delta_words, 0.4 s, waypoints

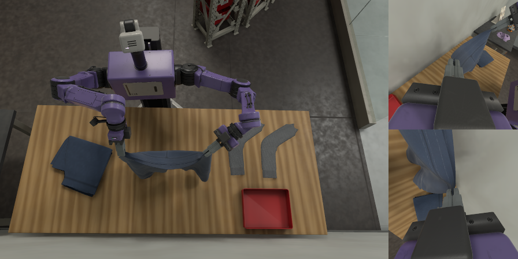R -252 986 244, 0 82 -57, -1 -57 -82, 5. L 86 974 240, -76 38 -52, -56 0 83, 3. Base. Camera 2274, 3 94 33, 100 -4 0

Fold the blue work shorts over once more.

R left 3 up 33 away 4 tipnear 4 close 1 L left 1 up 32 away 4 tipaway 0 close 3 B500500500
